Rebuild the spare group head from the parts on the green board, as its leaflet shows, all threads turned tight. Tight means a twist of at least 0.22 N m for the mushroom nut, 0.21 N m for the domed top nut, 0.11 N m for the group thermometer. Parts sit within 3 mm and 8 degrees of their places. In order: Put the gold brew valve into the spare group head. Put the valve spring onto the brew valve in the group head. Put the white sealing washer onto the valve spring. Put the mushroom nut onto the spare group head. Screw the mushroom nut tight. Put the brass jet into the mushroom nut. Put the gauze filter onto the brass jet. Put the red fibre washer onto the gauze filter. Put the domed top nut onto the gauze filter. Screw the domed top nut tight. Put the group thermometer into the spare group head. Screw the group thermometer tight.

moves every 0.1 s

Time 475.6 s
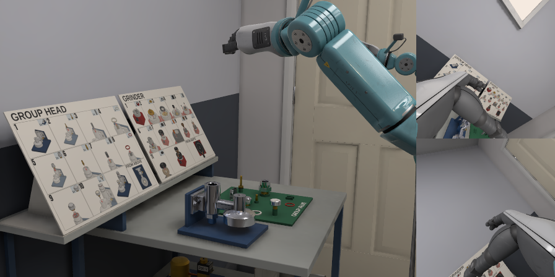C511 R600502625402501482483468593096t515488623i521606624m504606625e710536578 L528500492520510597597488481096t515512623i521394624m504394625e595542425

hold
Lm500502500
Li498500500m500519499
Li496500500m500544485
Li495500500m501555462
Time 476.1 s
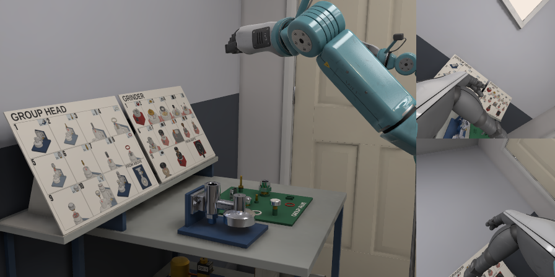C511 R600502625402501482483468593096t515488623i521606624m504606625e710536578 L528500492520510597597488481086t515512623i518395624m504427618e595542425

Lm502542456
Li498500500m502518468
hold
Lm500501493
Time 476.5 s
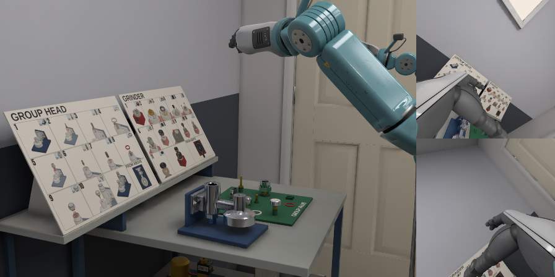C511 R600502625402501482483468593096t515488623i521606624m504606625e710536578 L528500492520510597597488481072t515512623i516395624m506456578e595542425

Li499501500
L500499500t500494501i499506501m500500497
Lt500489501i500511501
L500499500t500488501i500514498
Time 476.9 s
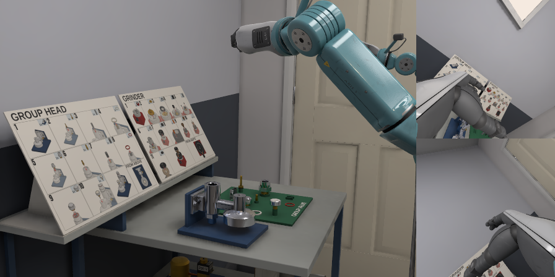C511 R600502625402501482483468593096t515488623i521606624m504606625e710536578 L528500492520510597597488481059t515504624i515404625m506456575e595541425

L500499500t500489499i500513493
Lt500489493i500513485
Lt500488486i501512485
Lt500489484i501510490
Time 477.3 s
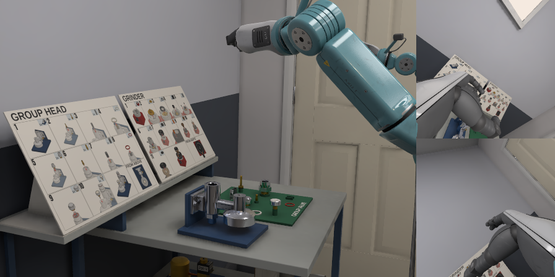C511 R600502625402501482483468593096t515488623i521606624m504606625e710536578 L528500492520510597597488481035t516489615i516422609m506456575e595541425

Lt501491488i502510496 B500498498
Lt501489494i501510499 B501491494
Lt501490498i501505500 B502482488
Lt501489499i500505500 B503473481
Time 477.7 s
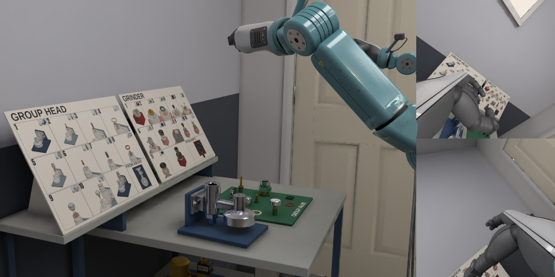C511 R603502631401502485485467593096t515488623i521606624m504606625e711536581 L528500500523510597597488478018t517477607i517432608m506456575e594541430

Lt500497500i500502499 B504464474
Lt500497498i501509496m500500498 B505456469
Lt500504500i500503500m500501500 B506449464
Lt501498500 B506443460
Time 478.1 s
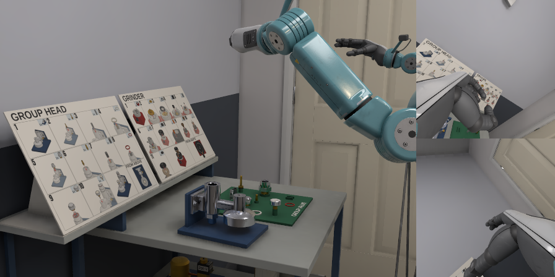C511 R618502657400502495495467594096t515488623i521606624m504606625e720536594 L530500534533510594594488469012t517474606i518437606m506457574e589541455

Lt501497501m500500501 B506439457
Li500499501 B506436454
Lt500495498i501505498m500499499 B506434453
Lt500499500i500499500m500499500 B506433452
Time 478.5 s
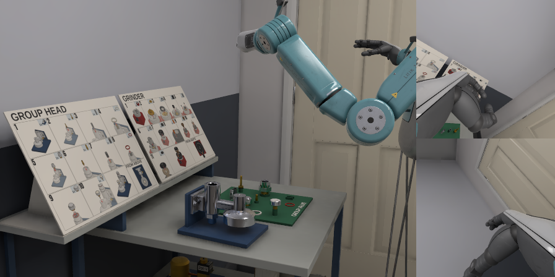C511 R644502690400502509508468594096t515488623i521606624m504606625e736536613 L539500581546510588589488456007t518469606i518438607m506456574e586541493

Li500499500 B506433453
Lm500500501 B506435454
B505439456
B505443460
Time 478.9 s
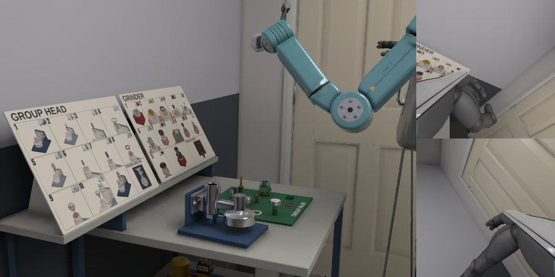C511 R674502718403502523521468592096t515488623i521606624m504606625e754536630 L555500625558510581582488444009t518470606i518436607m506456575e589541532

B505449464
B505456468
B504463474
B503472480
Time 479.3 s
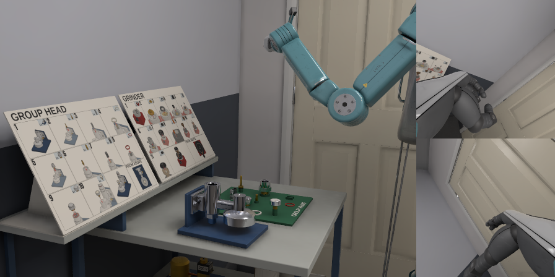C511 R696502735405501532530468590096t515488623i521606624m504606625e769536640 L569500653565510576576488436009t518470606i518436607m506456575e594541559

B502481486
B502490493
hold
hold
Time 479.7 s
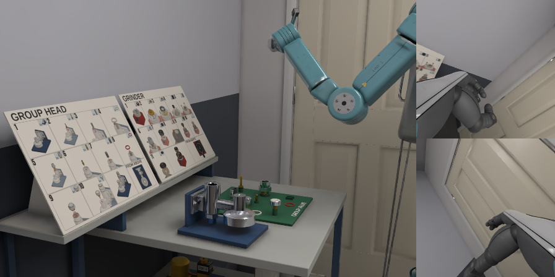C511 R700502738406501534531468589096t515488623i521606624m504606625e772536642 L571500658566510574575488435009t518470606i518436607m506456575e596541567

hold
hold
hold
hold
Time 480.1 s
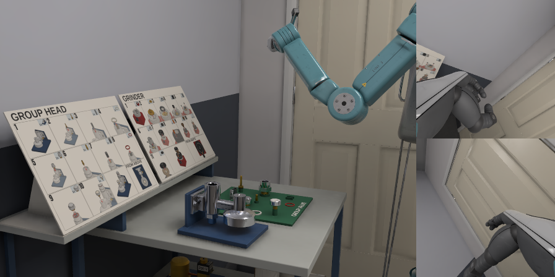C511 R700502738406501534531468589096t515488623i521606624m504606625e772536642 L571500658566510574575488435009t518470606i518436607m506456575e596541566

hold
hold
hold
hold
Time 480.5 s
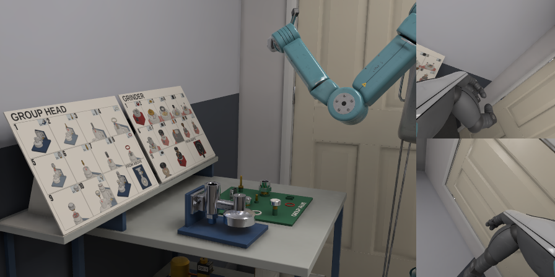C511 R700502737406501534531468589096t515488623i521606624m504606625e772536642 L571500658566510574575488435009t518470606i518436607m506456575e596541566

R500504500e499505500 L500504500e498503497
R500510500e498511499 L500511500e496509494
R499518500e497518499 L499518500e495516493
R499523501e498521498 L499524501e495520493
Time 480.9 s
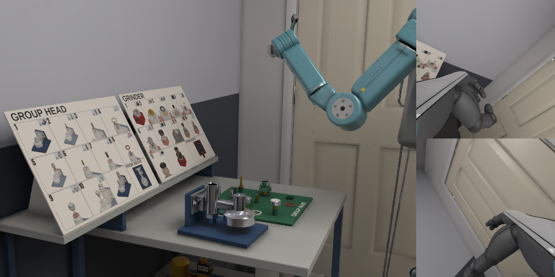C511 R700508737406502534531468589096t515488623i521606624m504606625e772540642 L571506658566510575575488435009t518470606i518436607m506456575e595545564

R500528501e499520497 L500528501e497523492
R500526500e499519497 L500526500e497522494
R500522500e499518498 L500522499e496521496
R500520500e500518499 L500520500e496520497
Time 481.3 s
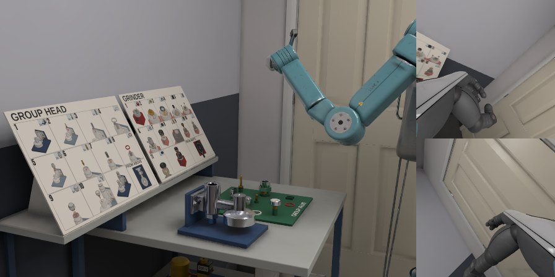C511 R700518738406501534531468589096t515488623i521606624m504606625e771549641 L571516658566510574575488435009t518470606i518436607m506456575e594554562

R500520500e500517499 L500520500e496520497
R500520500e500517499 L500520500e495520497
R500520500e500517499 L500520500e495520497
R500521500e501516499 L500521500e496521496
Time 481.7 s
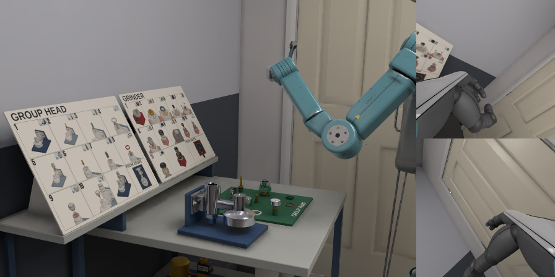C511 R700527738406501534531468589096t515488623i521606624m504606625e771556640 L571525658566510574575488435009t518470606i518436607m506456575e592563560

R500521500e501516499 L500521500e495520496
R500520500e500516499 L500520500e494520495
R500515499e499517499 L500515500e492518496
R501509499e499513499 L501508499e492511496
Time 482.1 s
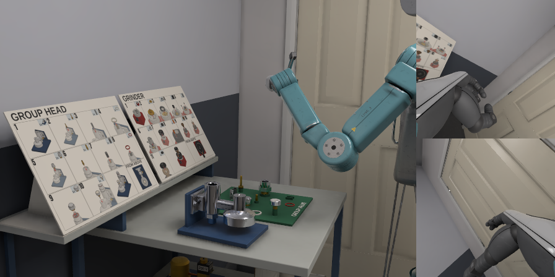C511 R700535737406501534531468589096t515488623i521606624m504606625e771563640 L571533658566510574575488435009t518470606i518436607m506456575e589571559

R501503500e500505500 L501502499e495503496
hold
hold
hold
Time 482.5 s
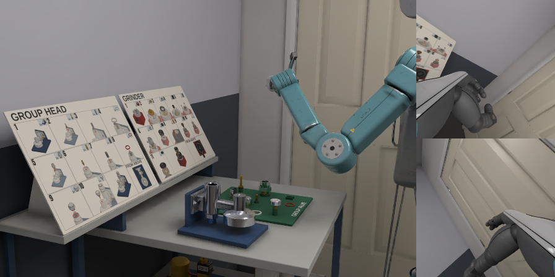C511 R700535737406501534531468589096t515488623i521606624m504606625e771564640 L571532658566510574575489435009t518470606i518436607m506456575e588572558

hold
L499502500
L497506501498498500500
L492514502495495499500
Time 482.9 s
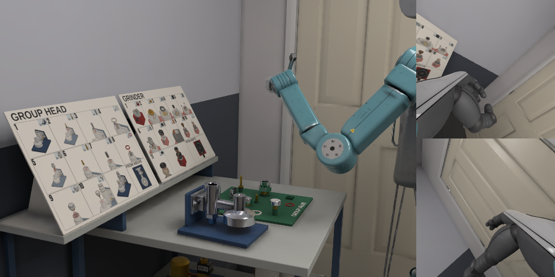C511 R700535738406501534531468589096t515488623i521606624m504606625e771564640 L570534658565511576576487437009t518470606i518436607m506456575e588572557

L487525502492492498500
L481537501490488497500
L476546499487485497500
L473554496485482498500
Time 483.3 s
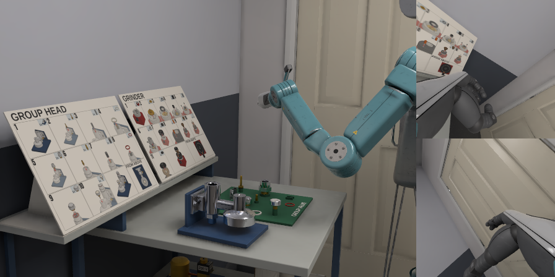C511 R700535738406501534531468589096t515488623i521606624m504606625e771564640 L561551659551522583586475455009t518470606i518436607m506456575e590574555

L471559491484479499500e508505487
L470562485483478500500e508504484
L470562479483477502500e509504484
L472560474484477504500e511505485
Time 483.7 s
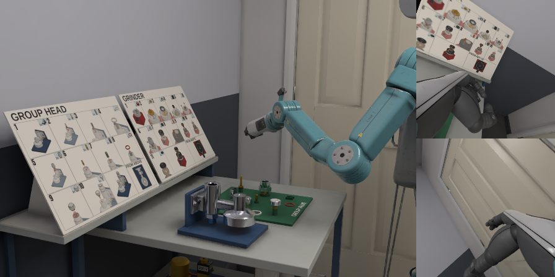C511 R700535738406501534531468589096t515488623i521606624m504606625e771564640 L547578652522543588595470491009t518470606i518436607m506456575e594576548

L475555470485478506500e512504485
L478548467486480508500e511503485
L482541467488483510500e511503486
L486534470490486511500e510503487
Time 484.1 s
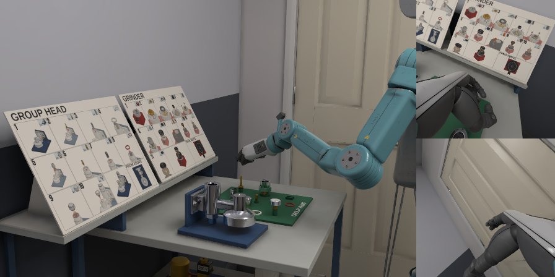C511 R700535738406501534531468589096t515488623i521606624m504606625e771564640 L538598638493559580596483522009t518470606i518436607m506456575e599577542

L490526473492488510500e509502489
L493520478493491509500e507501491
L496515482495494508500e506500492
L498510487496496506500e505500494
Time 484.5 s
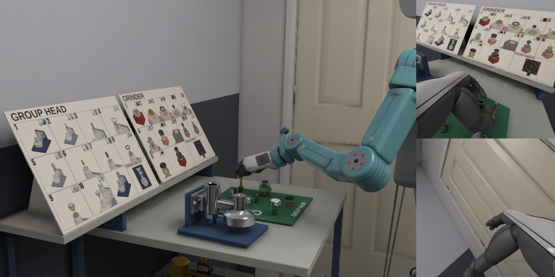C511 R700535738406501534531468589096t515488623i521606624m504606625e771564640 L534606629476564573594497534009t518470606i518436607m506456575e602578537

L499506492498497504500e503501497
L499502497499499502500
hold
hold
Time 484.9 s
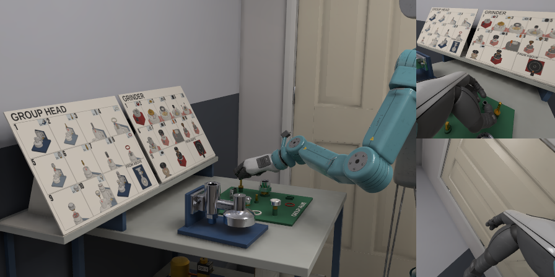C511 R700535738406501534531468589096t515488623i521606624m504606625e771564640 L534607627473564572594500535009t518470606i518436607m506456575e602578536

hold
L498504507
L495507514
L493508516
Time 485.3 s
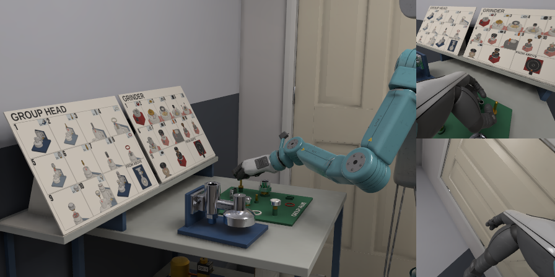C511 R700535738406501534531468589096t515488623i521606624m504606625e771564640 L532609631473564572594500535009t518470606i518436607m506456575e602579539

L494508515
L495507512
L496506510t500497500i500502501
L496505508t500495500i500504501
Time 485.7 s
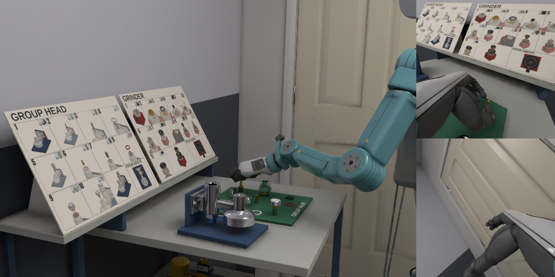C511 R700535738406501534531468589096t515488623i521606624m504606625e771564640 L530612636473564572594500535007t518469607i518437608m506456575e601580546

L497504507i500505500
L498502504i501506500
L500501502i501506500
Lt500499500i501505500
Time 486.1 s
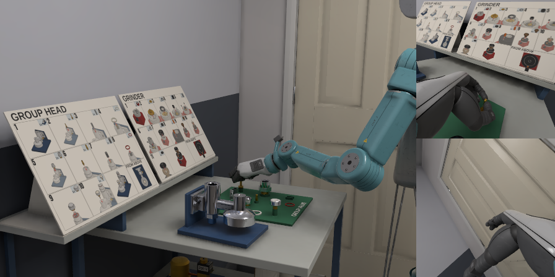C511 R700535738406501534531468589096t515488623i521606624m504606625e771564640 L530613638473564572594500535000t518465607i519444608m506456575e601581548

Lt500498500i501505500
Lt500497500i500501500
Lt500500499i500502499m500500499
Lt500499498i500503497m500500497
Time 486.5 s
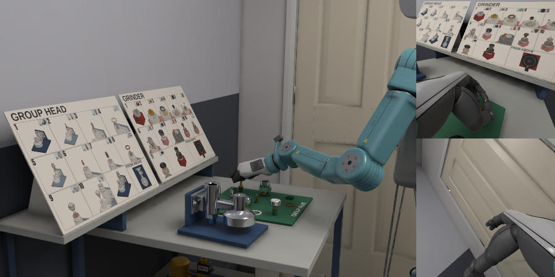C511 R700535738406501534531468589096t515488623i521606624m504606625e771564640 L530613638473564572594500535000t518464607i519445609m506456574e601581548

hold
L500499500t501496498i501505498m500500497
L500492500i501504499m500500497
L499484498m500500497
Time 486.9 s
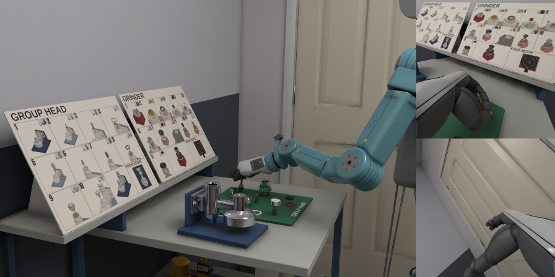C511 R700535738406501534531468589096t515488623i521606624m504606625e771564640 L530611638473564572594500535000t518462605i520449607m506456570e601581548

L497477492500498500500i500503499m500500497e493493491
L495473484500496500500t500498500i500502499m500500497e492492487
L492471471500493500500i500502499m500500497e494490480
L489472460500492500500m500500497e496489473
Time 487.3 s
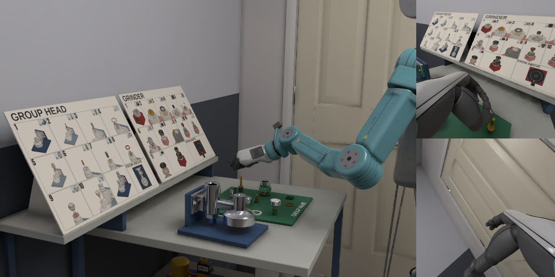C511 R700535738406501534531468589096t515488623i521606624m504606625e771564640 L527599628468564569591500542000t518462605i519450607m507456566e598577542

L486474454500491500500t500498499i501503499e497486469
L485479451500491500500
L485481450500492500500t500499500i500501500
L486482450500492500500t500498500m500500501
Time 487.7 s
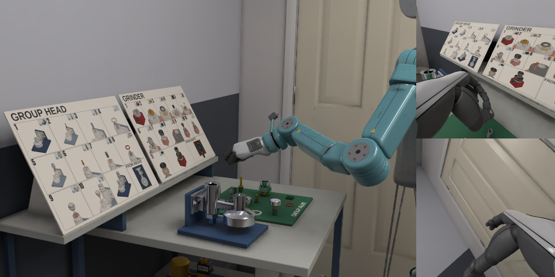C511 R700535738406501534531468589096t515488623i521606624m504606625e771564640 L520590607460564565585500553000t518462605i520450607m507456565e598571529

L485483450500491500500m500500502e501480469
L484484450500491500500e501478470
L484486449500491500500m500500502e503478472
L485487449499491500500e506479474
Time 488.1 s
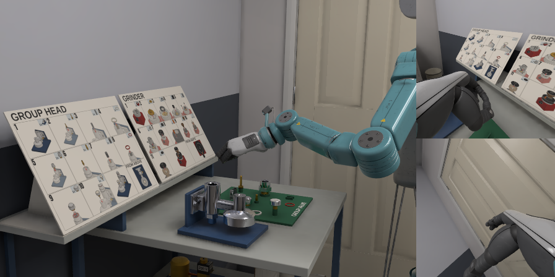C511 R700535738406501534531468589096t515488623i521606624m504606625e771564640 L513584586452564560577500563000t518461606i519450608m507456567e599562516

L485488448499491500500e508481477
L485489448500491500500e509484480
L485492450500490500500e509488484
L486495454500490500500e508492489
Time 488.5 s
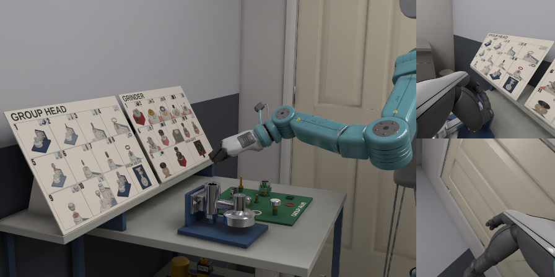C511 R700535738406501534531468589096t515488623i521606624m504606625e771564640 L506579564444564553568500573000t518461606i519450608m507456567e602555507

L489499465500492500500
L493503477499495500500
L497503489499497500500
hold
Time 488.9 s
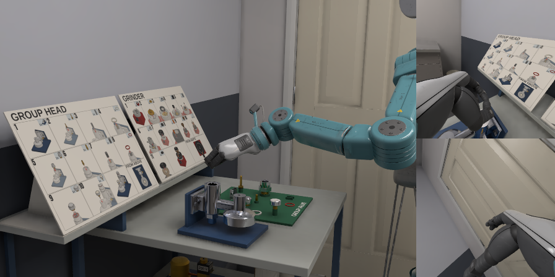C511 R700535738406501534531468589096t515488623i521606624m504606625e771564640 L504580555441565549563500577000t518461606i519450608m507456567e604554505

L500500500
hold
L500499501m500500501
L503493505500502500500t500501500i500498500m500500502
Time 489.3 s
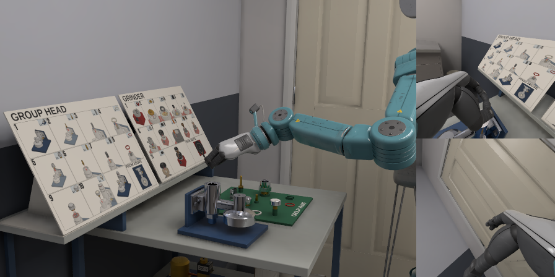C511 R700535738406501534531468589096t515488623i521606624m504606625e771564640 L504580556441564549564500577000t518461606i519449608m507456568e604554505

L507488512500504500500t500506501i499491500m500500505
L513492524500507500500t500508501i499487500m500500505e498497499
L519500535500509500500t500508501m500501504e498500501
L522508542500510500500i499494500m500500502e498505505
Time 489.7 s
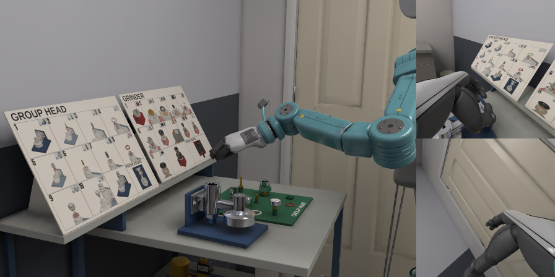C511 R700535738406501534531468589096t515488623i521606624m504606625e771564640 L510577567446565554571500570007t518469607i518437608m507457573e604554505

L523513545500511500500t500502500e498510508
L523517545501511500500e498514511
L523519545501510500500e499517514
L522520545500509500500e499519518
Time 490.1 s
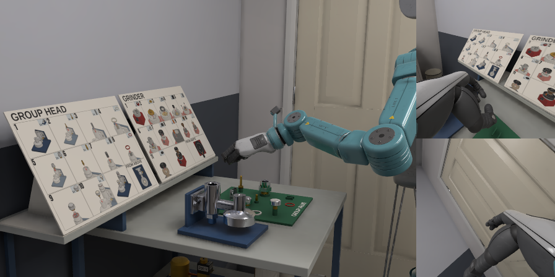C511 R700535738406501534531468589096t515488623i521606624m504606625e771564640 L521585587455564562581500559009t518470607i518436608m507456574e603559510

L521521544500509500500e499520520
L520522544500510500500
L518523544500510500500
L517524545500509500500
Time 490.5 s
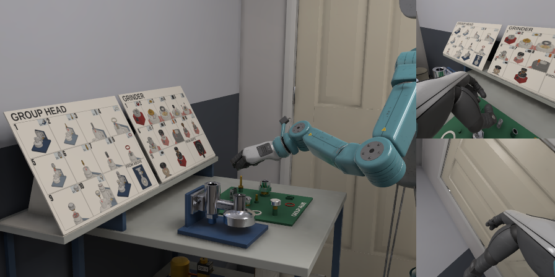C511 R700535738406501534531468589096t515488623i521606624m504606625e771564640 L529594606463564567588501547009t518470607i518436608m507456574e603569520

L516525545500509500500e501520528
L512524543501509499500e499516527
L508523539501508499500e499514527
L503518530500505500500e499511523
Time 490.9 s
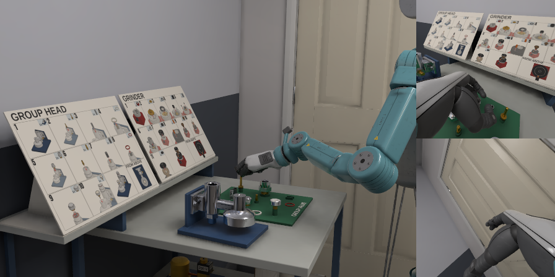C511 R700535738406501534531468589096t515488623i521606624m504606625e771564640 L534604623472564571593500537009t518470607i518436608m507456574e604576532

L500512521e499507518
L499506510500501500500
hold
hold
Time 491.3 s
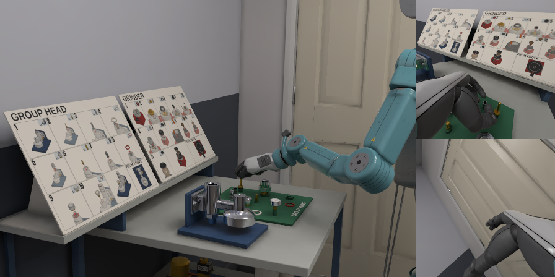C511 R700535738406501534531468589096t515488623i521606624m504606625e771564640 L534607627473564572593500536009t518470607i518436608m507456574e603578536

L500500500
L499501501
L497504507
L494508513
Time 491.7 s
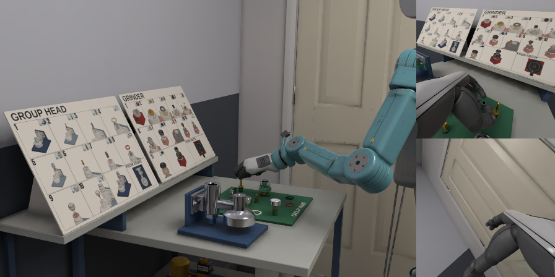C511 R700535737406501534531468589096t515488623i521606624m504606625e771564640 L533608629473564572593500536009t518470607i518436608m507456574e603579538

L493509515
R500500500 L493509514
L495508512
L496506510t500497500i500503500
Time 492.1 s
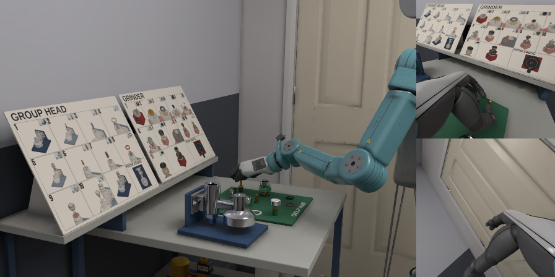C511 R700535737406501534531468589096t515488623i521606624m504606625e771564640 L531611635473564572593500535009t518470607i518436608m507456574e602580545

L496505509t500495500i501505500
L497505507
L498503504i501505500
Li500505500
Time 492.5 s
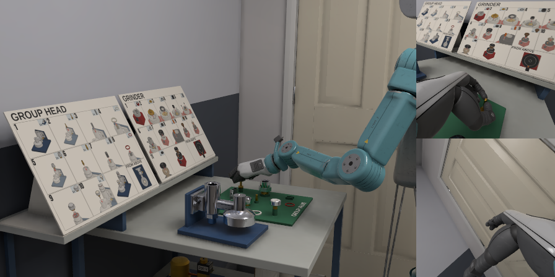C511 R700535738406501534531468589096t515488623i521606624m504606625e771564640 L530613637473564572593500536001t518465607i519442608m507456574e602581548

Lt500499499i500505500
Lt500498500i500505500
Lt500497500i501505500
Lt500500499i500501499
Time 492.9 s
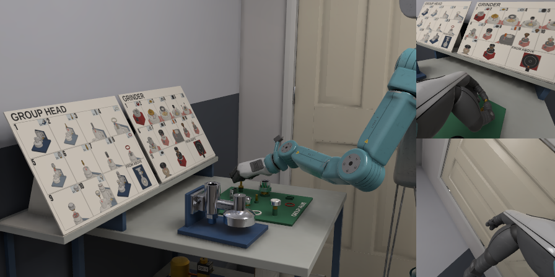C511 R700535737406501534531468589096t515488623i521606624m504606625e771564640 L530613637473564572593500536000t518465607i519446609m507456574e602581548

L500500500t500498497i500502497m500500498
Lm500500497
L500498500t501496498i501504498m500500497
L500492500m500500497
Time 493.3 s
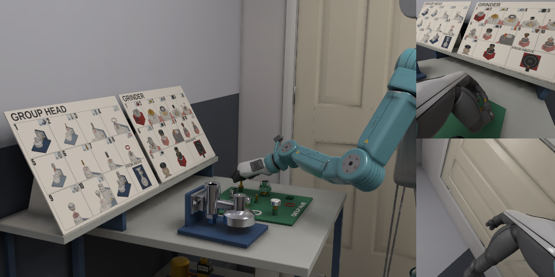C511 R700535737406501534531468589096t515488623i521606624m504606625e771564640 L530612637473564571593500536000t518464605i519446607m507456571e602581548

L500484499t501497500m500500497
L498477493500498500500i500503499m500500497e493494491
L495473484500496500500t500498500i500502500m500500497
L492472471500494500500
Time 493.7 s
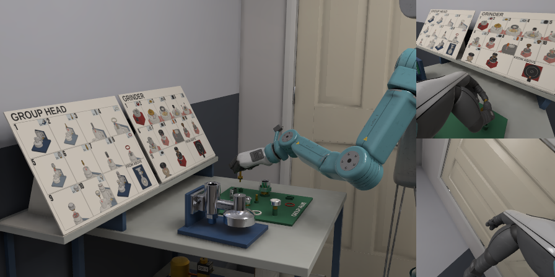C511 R700535738406501534531468589096t515488623i521606624m504606625e771564640 L528602633470564570592500539000t518464606i519446608m507456567e600579545

L489472460500493500500
L487474454500492500500m500500501e496486469
L486478452500491500500e497484468
L485481450500491500500e499483468
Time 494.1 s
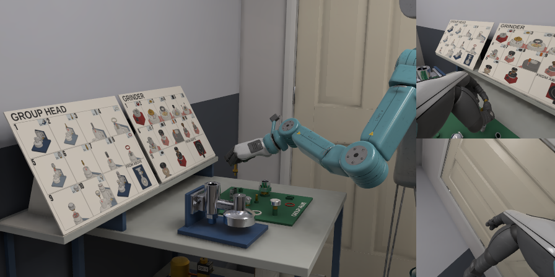C511 R700535737406501534531468589096t515488623i521606624m504606625e771564640 L522592613462564566586500550000t518464606i519446608m507456568e598574533

L485482450500491500500e501482469
L485483450500491500500e502481470
L485484449500491500500
L485486449500491500500
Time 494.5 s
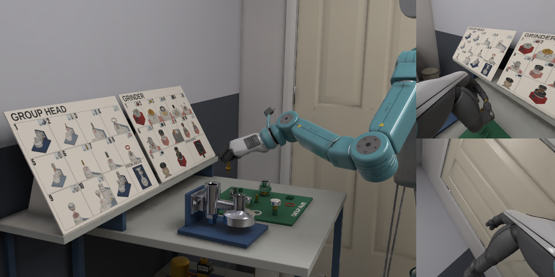C511 R700535737406501534531468589096t515488623i521606624m504606625e771564640 L515585591453564561579500561000t518464606i519446608m507456568e599566519

L485487449500491500500
L484488448499491500500e506481476
L484489448499491500500e506481479
L485491450500491500500e508487484
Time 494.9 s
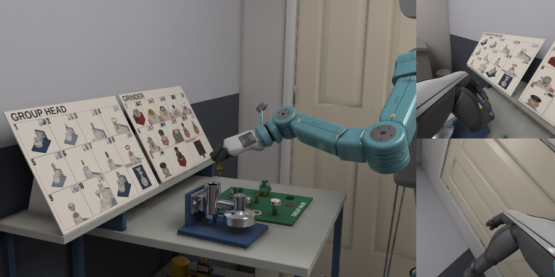C511 R700535737406501534531468589096t515488623i521606624m504606625e771564640 L508580569446564555571500570000t518464606i519446608m507456568e602558509

L487494454500491500500e508492489
L490499465499492500500e506497494
L493503477499494500500e504500498
L497504489e502502500
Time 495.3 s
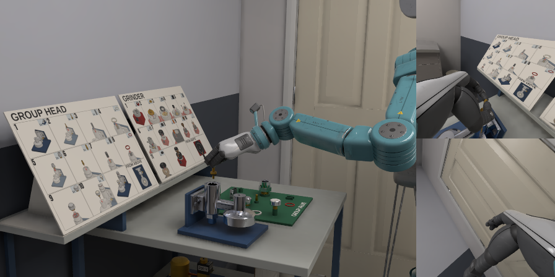C511 R700535737406501534531468589096t515488623i521606624m504606625e771564640 L504580555441565549564500577000t517464606i519446608m507456568e605556506

Le501501500
L500500500
hold
L500501500
